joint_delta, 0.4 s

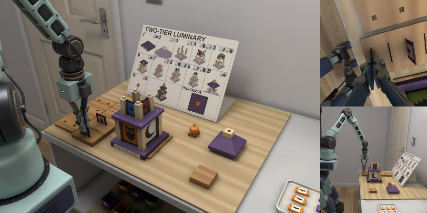R joints -57 36 -32 125 38 30 85, 370 188 867, 0 0 -100, 100 0 0, 1. Torso joints 388. Base. Camera -156 -507 1447, 69 50 -53, 57 -82 -3

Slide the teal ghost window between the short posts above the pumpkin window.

R476466470497456533508499 B500500500
